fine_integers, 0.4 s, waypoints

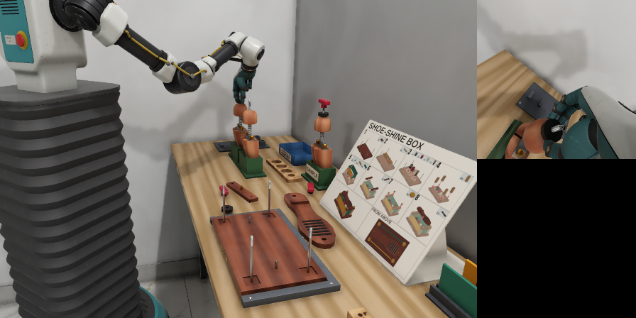R 604 -283 257, 0 0 -100, 65 76 0, 26, tips 14 25 124, 24 67 125, 6 66 125, -10 40 63, -21 40 57. Base. Camera -699 -1090 536, 80 50 -33, 53 -85 -1
60408,-28263,25727,-10849,-29474,29,2649,1442,2541,12402,2387,6736,12542,594,6643,12502,-984,4042,6301,-2087,3965,5727,0,0,0

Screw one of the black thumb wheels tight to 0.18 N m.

60329,-28246,25694,-22190,-22192,96,1179,1724,4520,11906,2217,5536,12248,589,5662,12217,-981,4036,5913,-2092,3947,5445,-3,0,-2
